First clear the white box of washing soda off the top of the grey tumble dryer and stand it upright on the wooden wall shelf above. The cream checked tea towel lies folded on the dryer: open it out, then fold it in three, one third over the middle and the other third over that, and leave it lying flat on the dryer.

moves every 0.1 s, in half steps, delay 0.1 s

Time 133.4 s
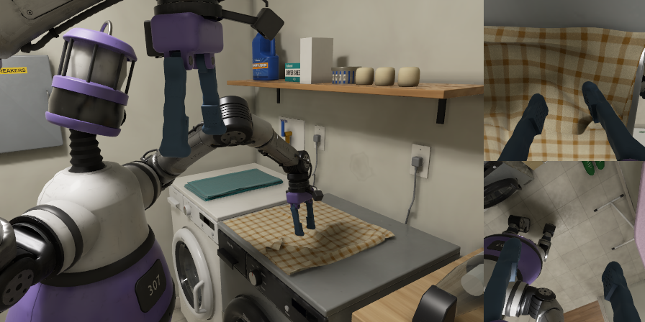C515 R487521348500600500474500404100e418504333 L546627502512598487429499430045e493529461

Le493452557
L480494498503496501481e481458533
L445486492506486505500e461466489
L439486492506484505500e461478468
L467492496
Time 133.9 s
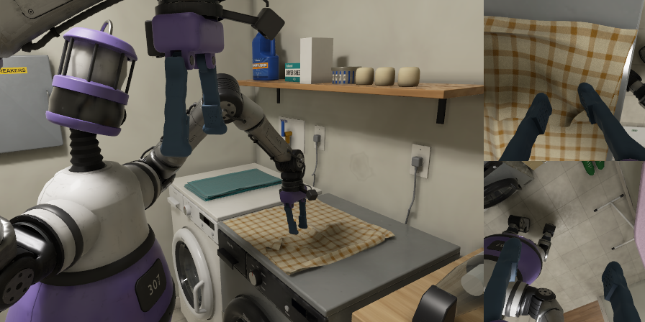C515 R487521348500600500474500404100e418504333 L539625501511599490434500425027e488520467

hold
hold
hold
L498500501
hold
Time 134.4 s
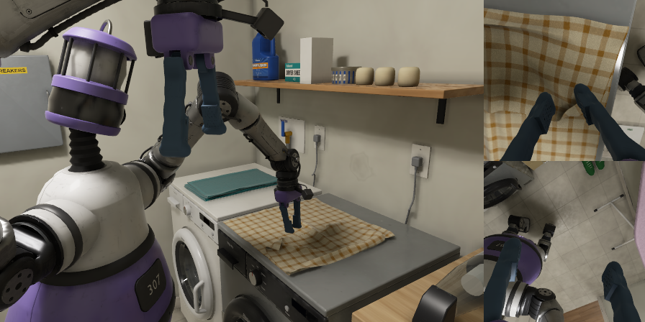C515 R487521348500600500474500404100e418504333 L536625501511599491435500424026e485519464

hold
hold
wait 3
L501500497
hold
hold
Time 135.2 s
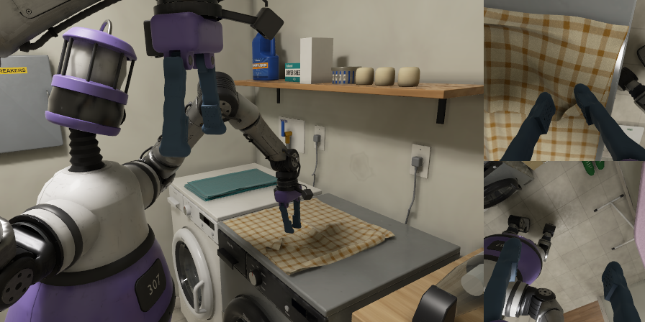C515 R487521348500600500474500404100e418504333 L536625501511599491435500424026e485519464

hold
L490532488501500502495
L482562476504500505494
L485566478
L490554488503500501500e520528492
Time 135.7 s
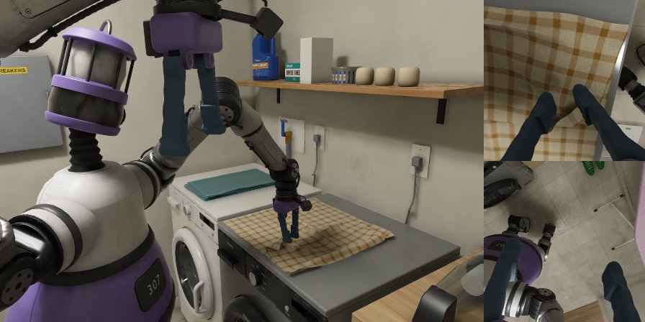C515 R487521348500600500474500404100e418504333 L534634497508599492435500424020e488522463

L493544498e521530493
L493538504e520526498
L487522511
L479506519
L474500523
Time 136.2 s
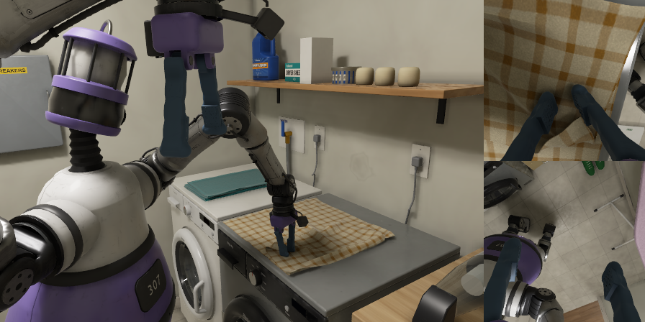C515 R487521348500600500474500404100e418504333 L531643498508599493435500424020e493528462

L472500524
L474500523
L474500523
L473498521
L474498523
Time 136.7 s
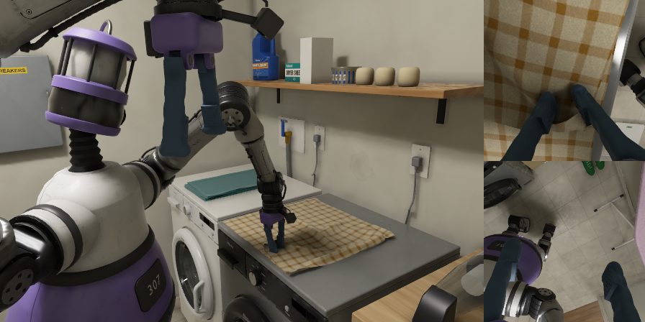C515 R487521348500600500474500404100e418504333 L523643505508599493435500424020e493525468

L474500523
L474502523
L474500523
L472500524e502500508
L474500523e506510494
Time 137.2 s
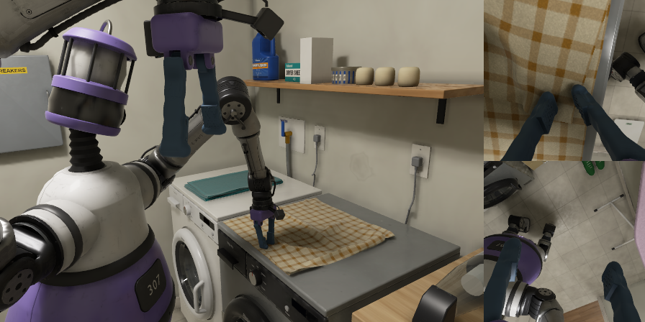C515 R487521348500600500474500404100e418504333 L516643511508599493435500424020e493522474

L476494522
L492458528
L509424537500496500500
L525430547499482498500
L540456555499468496500
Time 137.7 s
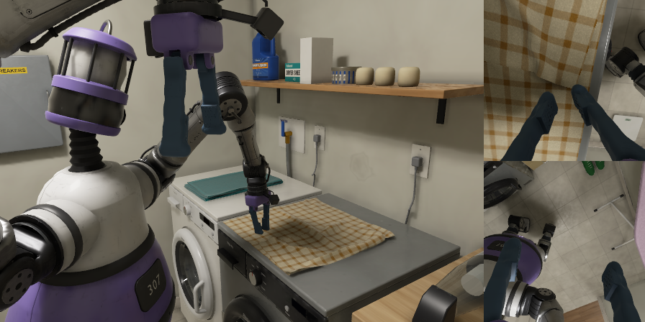C515 R487521348500600500474500404100e418504333 L514632520509599493437500422020e490519473

L555468569499460496500
L561466580496458495500
L564464583498456494500
L564468583498456494500
L564472583498456492500
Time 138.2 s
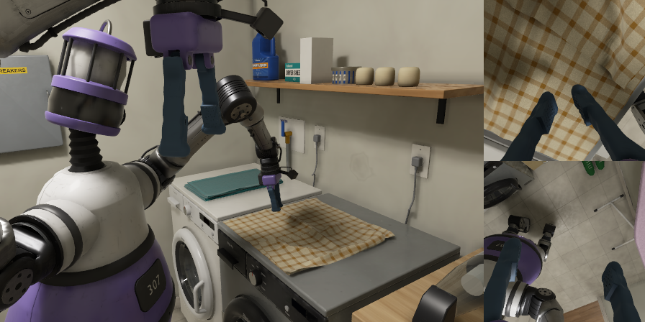C515 R487521348500600500474500404100e418504333 L530622540516599496472500404020e495521480

L561478588500456492504
L560484590501458489500
L560490590503460484508
L560498592505462482500
L557504595507462481505
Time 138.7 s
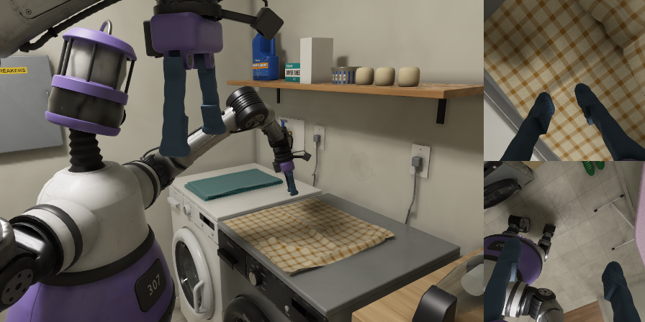C515 R487521348500600500474500404100e418504333 L547617565526597504513501401028e503529494

L555510596508462479500
L555514596508462479505
L553514597507462481500
L549514589507466481500
L530508556504478486500
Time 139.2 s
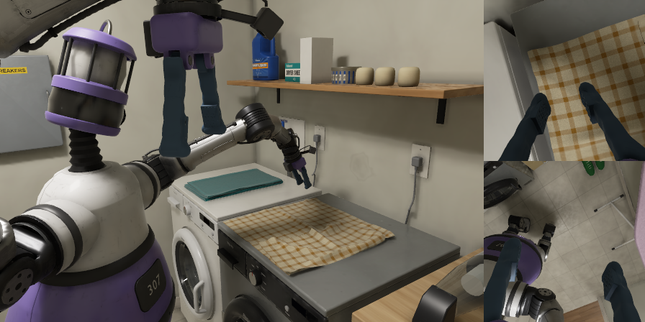C515 R487521348500600500474500404100e418504333 L562620592537590521547501412038e509542510

L510502518
hold
L501500497
L503506501
L513528515500502500500
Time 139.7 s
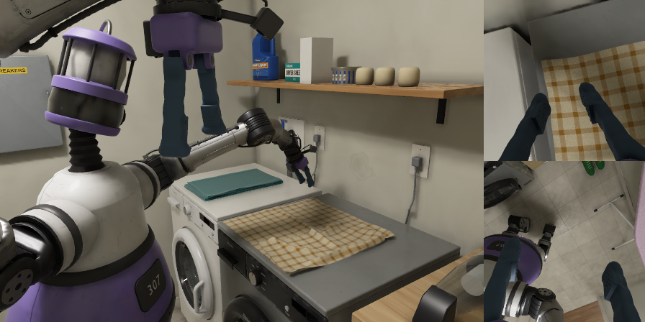C515 R487521348500600500474500404100e418504333 L564621596540588524553499415038e510547514

L524550528501504502500
L528562535499504503500
L527562533498504501500
L523560526
L520558517
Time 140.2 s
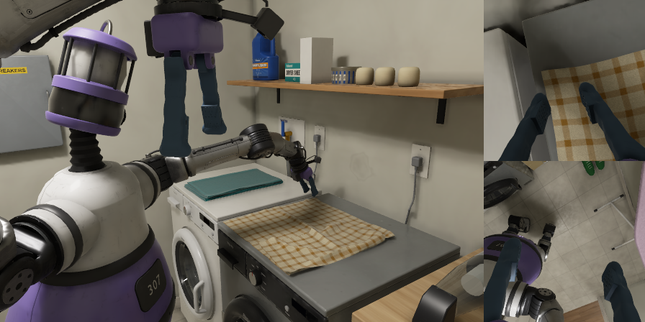C515 R487521348500600500474500404100e418504333 L571635604539589522550499413038e511560525

L513548508
L505532503500500500492
L501516497
L501514496500500500490
L502514499498500501490
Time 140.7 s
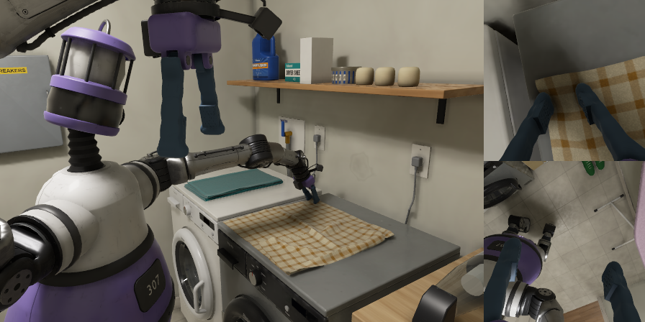C515 R487521348500600500474501404100e418504333 L573643605540589523550500413027e511569529

L501514502498500501490
L499514503498500501492
L500514500498500501491
hold
L501512502498500501495
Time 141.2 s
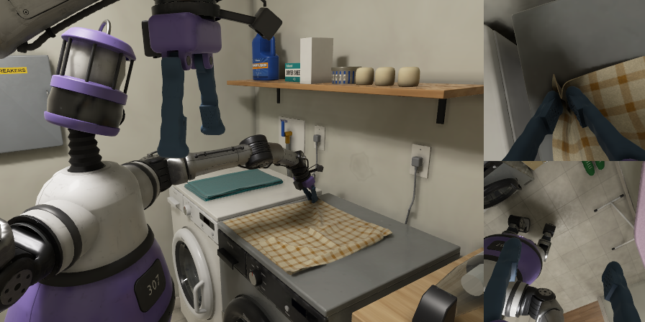C515 R487521348500600500474501404100e418504333 L573644605539589523550500413007e510569529

L501514502
L502514499
hold
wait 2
L514474477499500498500
L526434454501500497500
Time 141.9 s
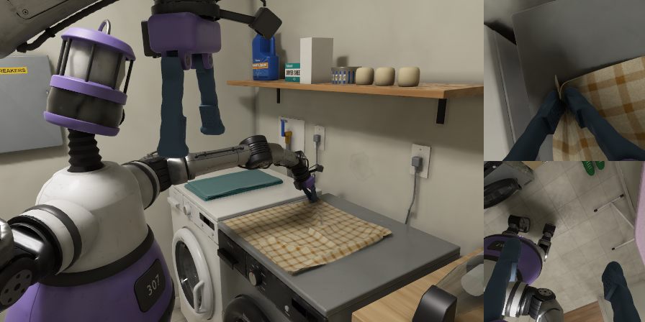C515 R487521348500600500474501404100e418504333 L573643605539589522550500413002e511567527

L535414439503500497500
L537418430503502495500
L541434424505502494500
L544446419505500494500
L548456414505500494500
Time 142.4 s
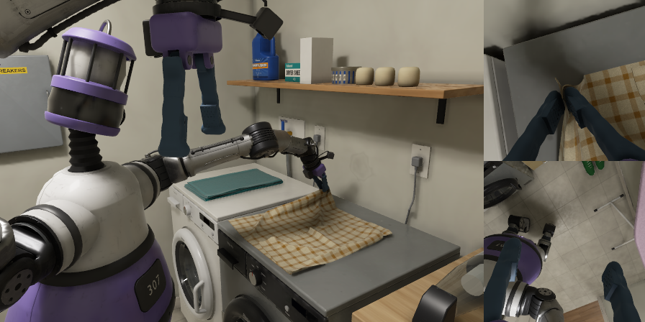C515 R487521348500600500474500404100e418504333 L583625589544587524549500413002e513556513

L550464411502502493500e501482437
L551480409502502493500e499492437
L552496406504502492500e501506437
L552514406504502492500
L551524409504502492500
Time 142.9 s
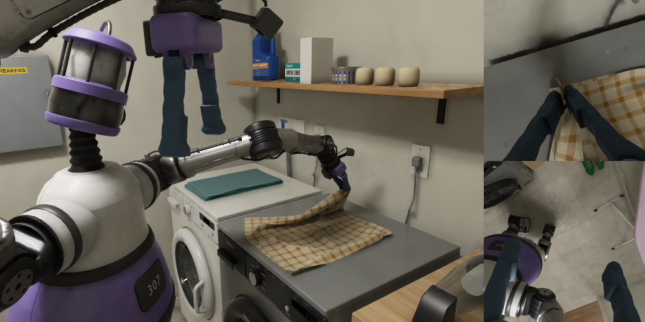C515 R487521348500600500474500404100e418504333 L597617563550583527548500412002e514553494

L548538412504502492500
L545550417504500492500
L542558426503500495500
L535562437503502495500
L529562451
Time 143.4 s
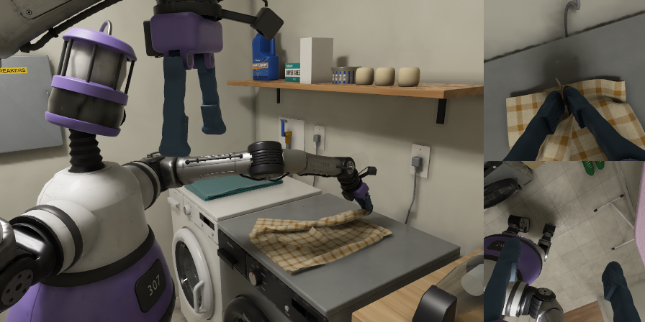C515 R487521348500600500474500404100e418504333 L610628539555579529547500412002e515565480

L522558462501500496500
L510536480
hold
hold
hold
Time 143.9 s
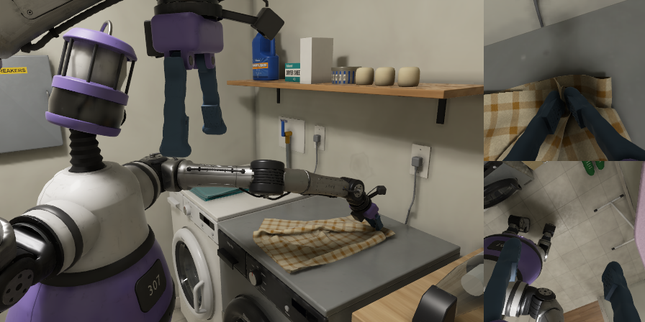C515 R487521348500600500474500404100e418504333 L614640531557577530547500412002e515575478

hold
hold
hold
L501500502
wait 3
L499500498490504495531
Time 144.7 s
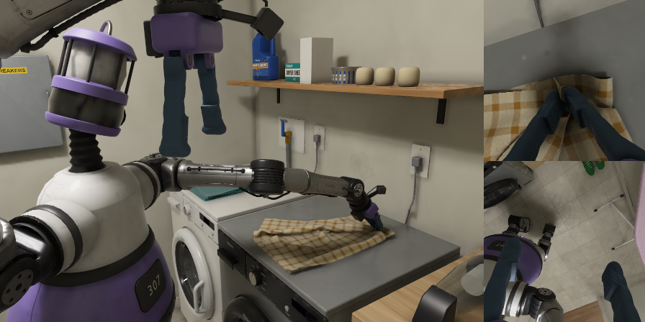C515 R487521348500600500474500404100e418504333 L614640531557577530547499412002e515575479

L497498497482508489500
L497498499479510488500
L498500501477510488500
L501500502477510488500e503484530
L503500497480508490500
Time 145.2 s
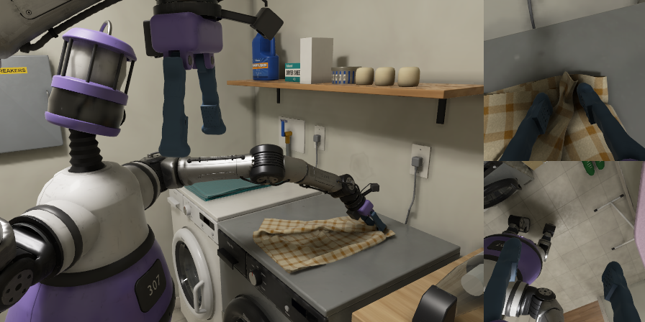C515 R487521348500600500474500404100e418504333 L614640531565575514540482410034e516566484

L507500483489506493500e502510499
L514498472e498518482
L518500465500500500500e498516482
L517500467
L517500467
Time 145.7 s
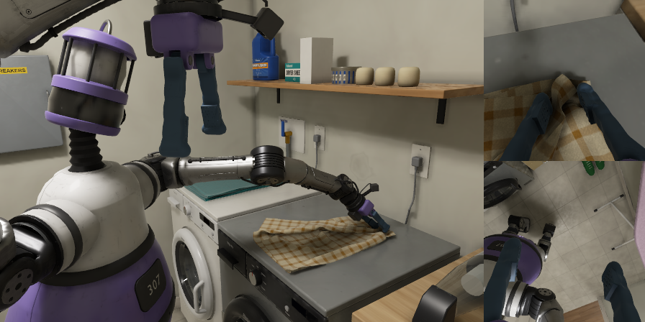C515 R487521348500600500474500404100e418504333 L616640526569572504535471411034e516568484

L517500467
L517502467
L514494471
L500454479
L479416494501502502500
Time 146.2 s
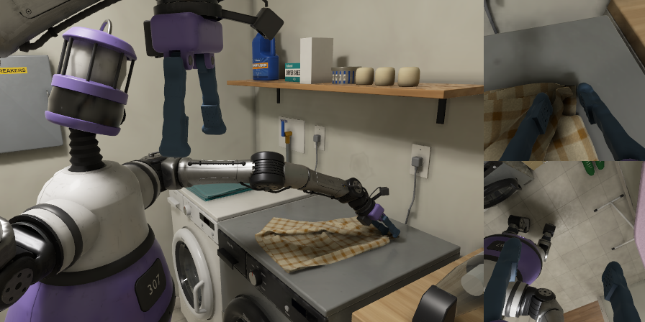C515 R487521348500600500474500404100e418504333 L621639517569572504535472411034e515571481

L453420511505508509500
L433446527509514516500
L418462538513520521500
L407470544513522523500e482440495
L404472547513520523500e481444500
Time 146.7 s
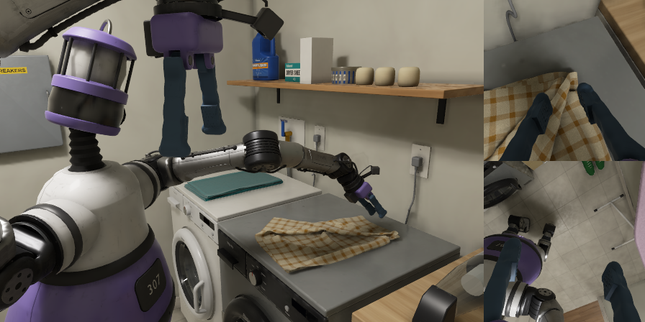C515 R487521348500600500474500404100e418504333 L607622521562578503528481406034e511554474

L402474548513520523500
L402480548513522523500
L399486546511522522500
L397490547510524518500
L399496544507526515504
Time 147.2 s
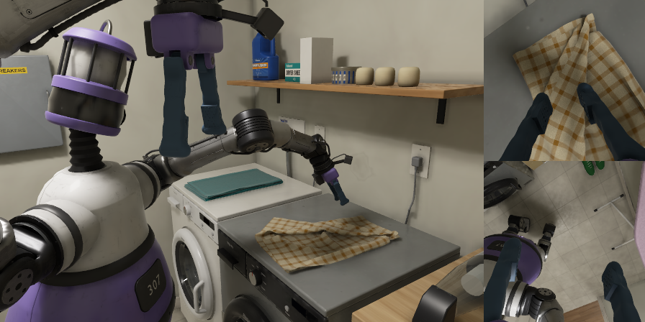C515 R487521348500600500474500404100e418504333 L577614535545589502509498400034e505539474

L399502544504528511500
L398506542501530510505e487462540
L398510542500530508500e489464545
L398512542502530508500e491472545
L400512542502528508500e492476547
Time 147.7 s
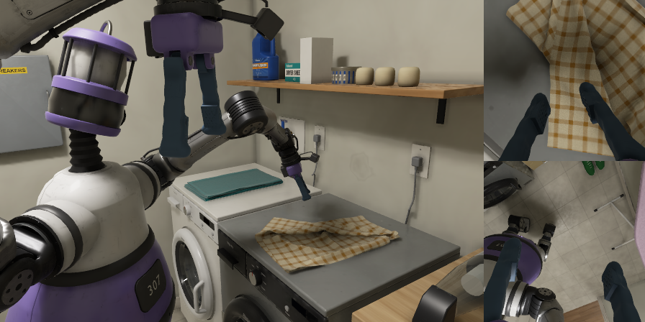C515 R487521348500600500474500404100e418504333 L552615546537593494484500401039e502530482

L400512542500526508503
L398512542500528508500
L407512537502526508500
L444508522501516504500
hold
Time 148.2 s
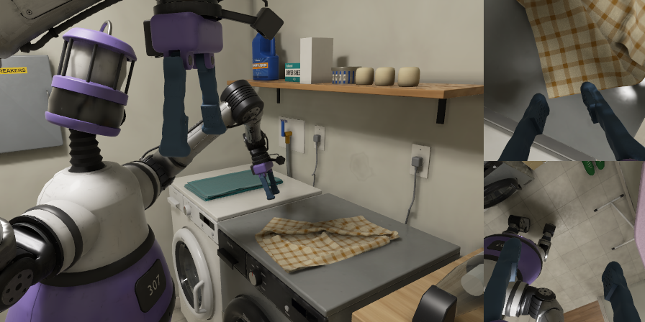C515 R487521348500600500474500404100e418504333 L524618557529595487459500409042e500525496

hold
hold
L500500500
hold
L503502501498486507500
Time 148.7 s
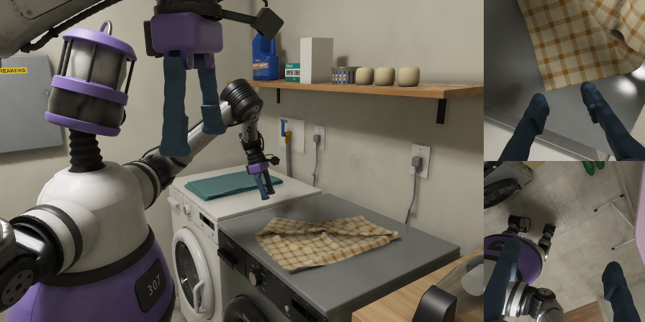C515 R487521348500600500474500404100e418504333 L522618558528595486457500410042e500524497

L508506506494464514500
L511508507490452520500
L511510507488448523500
L509510508490446522500
L511508507492446521500
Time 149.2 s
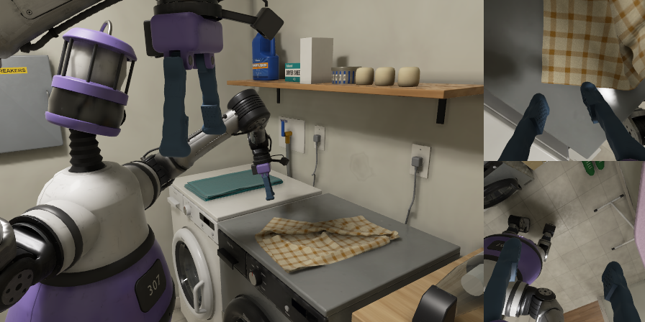C515 R487521348500600500474500404100e418504333 L524621560516598488500488401042e506533494

L510508505490446522500
L510508505490446522500
L511508507490446522500
L511508507490446522500
L510508505490446522500
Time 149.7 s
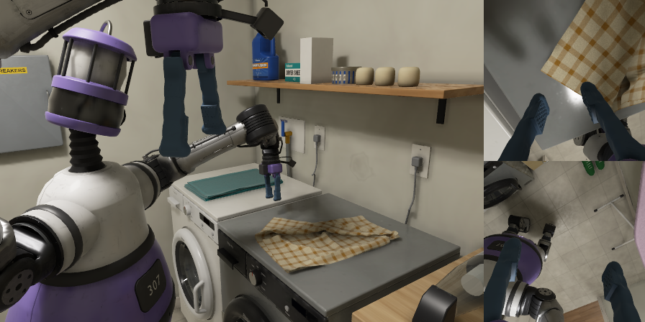C515 R487521348500600500474500404100e418504333 L527623561502599483552485416042e511543496

L509508503490446522500
L508510504490446522500
L508510504490446522500
L507508502490446520500
L507508502490446520500
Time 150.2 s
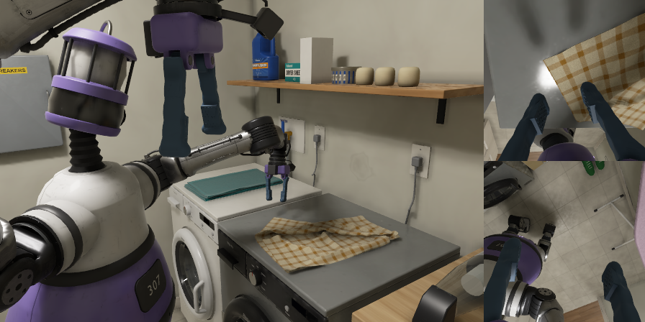C515 R487521348500600500474500404100e418504333 L529625562492596472589494455042e513551503

L511520501486448517500
L515544502478448511500
L516562497478456505500
L510570491484470503500
L505560488492484500500
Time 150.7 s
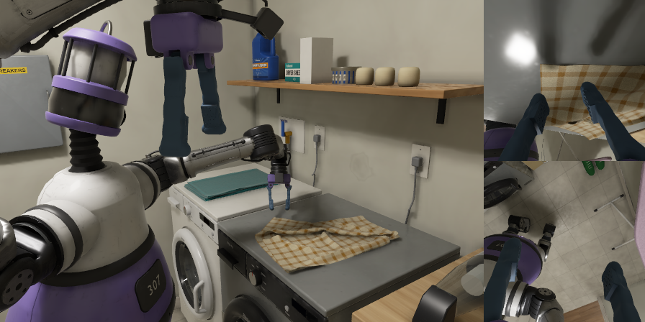C515 R487521348500600500474500404100e418504333 L533636562498589455600500495042e514558513

L502544493497494499500
L502526499500498500492
hold
L502512499500500500490
L500512500500500500490
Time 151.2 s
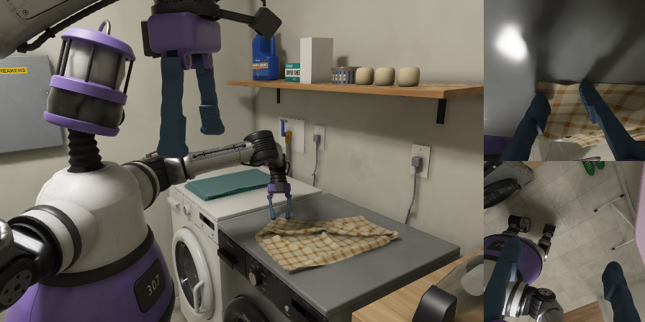C515 R487521348500600500474501404100e418504333 L533643561500588452600500500032e514563516

L497512499500500500490
L500512500501502502490
L502512499501502502490
L499512498500500500491
L497512497500500500494
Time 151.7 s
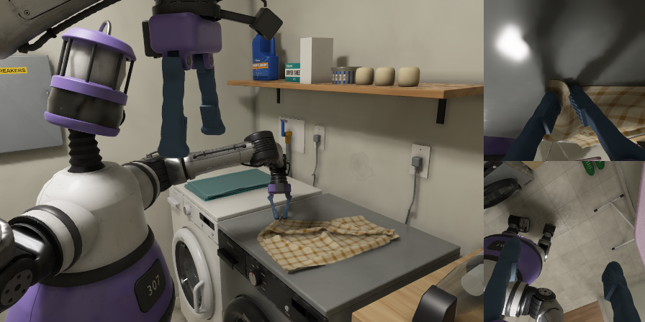C515 R487521348500600500474500404100e418504333 L533644561500588453600500499009e514564516

L499512498
L502512499501500502495
hold
hold
hold
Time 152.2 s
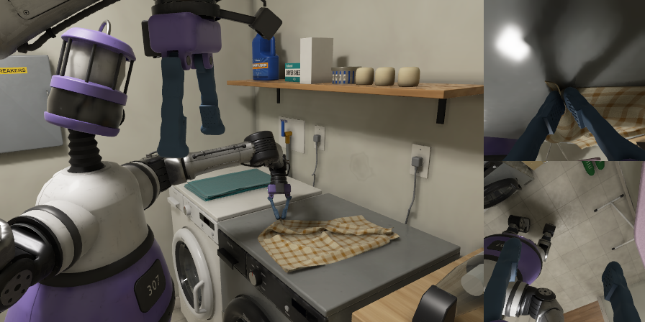C515 R487521348500600500474501404100e418504333 L533644560500588453600500500002e514564516

Le496488508
Le490468520
Le482456531
Le479456534
Le477460539
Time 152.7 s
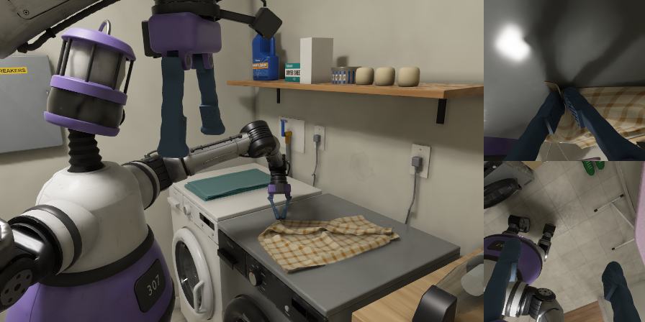C515 R487521348500600500474501404100e418504333 L533644560500588453600500500002e512557520

L500500494e477456526
L500464473504502499500e484440484
L500426452506502500500
L501410437509500501500
L503418430509500501500
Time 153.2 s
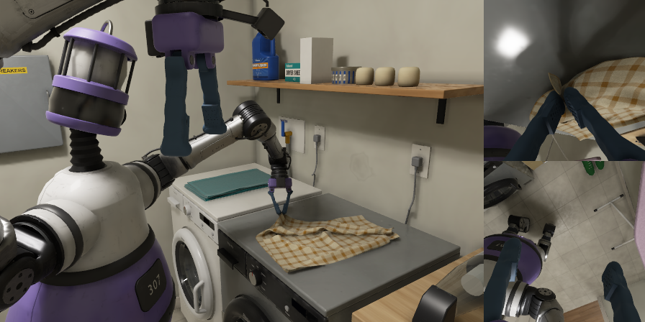C515 R487521348500600500474500404100e418504333 L533631551500590457600500500002e506537514

L505432423509502501500
L505442417509502501500
L505452408511500501500
L505464402510500499500e466468398
L506484398511500501500e466482399
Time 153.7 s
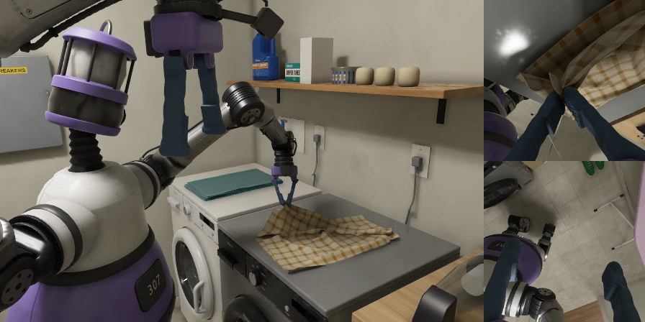C515 R487521348500600500474500404100e418504333 L535616530500594466600500500002e501526491

L508502397513500500500e468496399
L508520399513500500500
L506534404511500501500
L505550410511500501500
L506560419508500500500
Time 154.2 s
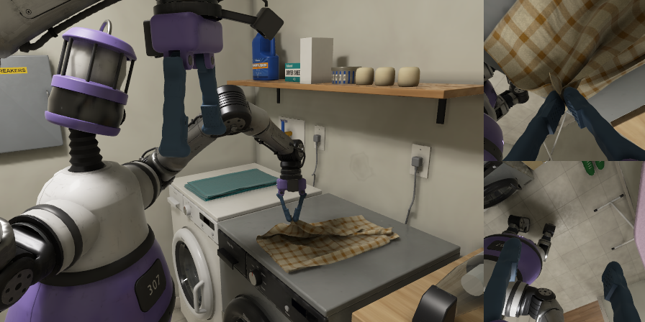C515 R487521348500600500474500404100e418504333 L536621502500597477600500500002e492526463

L505566429506500500500e491520465
L503566442506500500500e496508489
L503564455506500498500e504506501
L502556468e508510500
L502530485502500499500e506508498
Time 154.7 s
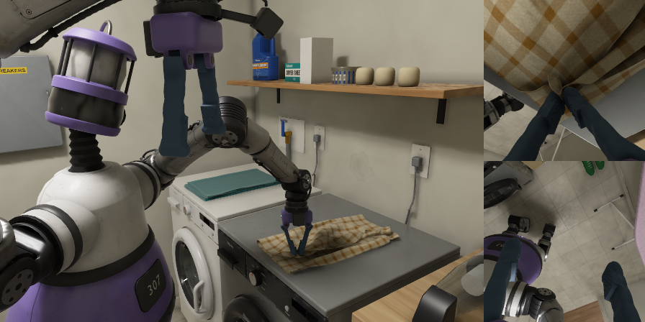C515 R487521348500600500474500404100e418504333 L537639485500599484600500500002e491532454

hold
hold
L500500500
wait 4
L502498499500500500534
L503498501
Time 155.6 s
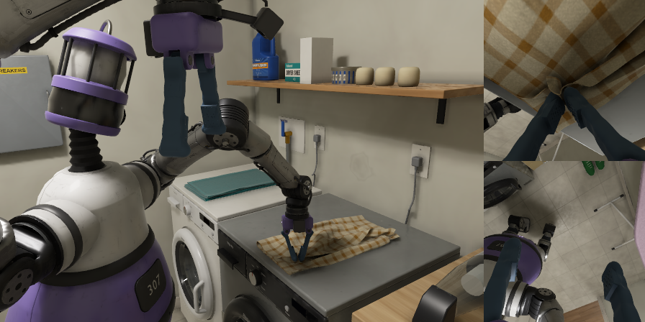C515 R487521348500600500474500404100e418504333 L537641484500599484600500500002e491534454

hold
L498500501
hold
L503494501
L504466511
